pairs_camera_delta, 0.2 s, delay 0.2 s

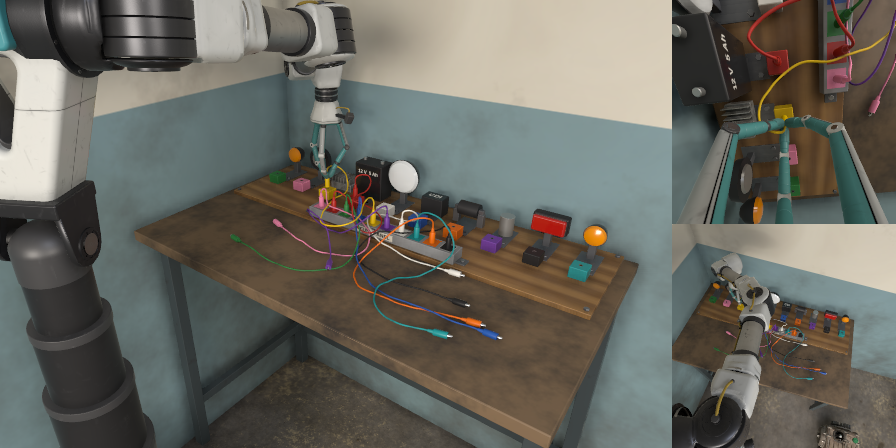R -23 -138 1422, 1 89 46, -96 13 -23, 2, tips 0 -6 200, 7 4 199, -7 5 199. Base. Camera 608, -1 -89 -46

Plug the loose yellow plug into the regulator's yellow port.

position x=+1 y=+13 z=+4 rotation rx=-0.2 ry=+0.0 rz=+0.1 grip=-2 thumb thumb_x=+0 thumb_y=+8 thumb_z=-3 index index_x=-9 index_y=-5 index_z=-4 middle middle_x=+10 middle_y=-6 middle_z=-4 | base forward=+0 left=+0 turn_left=+0.0
